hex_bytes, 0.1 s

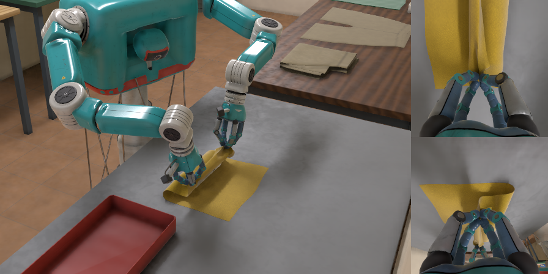R -24 778 1116, 15 94 29, -31 -24 92, 2, tips 0 -8 123, 8 0 124, 0 7 120, -7 0 116. L 77 778 1304, -16 95 -28, -94 -23 -25, 2, tips 0 8 121, 10 0 123, 0 -8 123, -9 0 123. Base. Camera 849, 1 50 87, 100 -2 0

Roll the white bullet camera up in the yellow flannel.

7DC7A68737D77C57F8FF68008008008008008008008008008008008008207A986A7E0830808FFF800800800800800800800800800800800800800800800
